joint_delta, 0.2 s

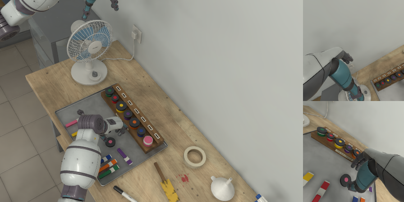R joints 47 39 -47 105 27 -77 47, 708 -180 78, 0 0 -100, 100 -2 0, 53, tips 21 21 153, 34 94 155, 9 95 154. L joints 91 15 -35 79 37 -110 32, 816 92 581, 0 0 -100, -100 0 0, 119, tips 21 14 152, 30 -130 154, 6 -130 154. Torso joints 562. Base. Camera 283 -814 1371, 44 43 -79, 79 -60 12

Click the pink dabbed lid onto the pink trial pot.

R488500488495489515510501t500500500i500500500 B500500500
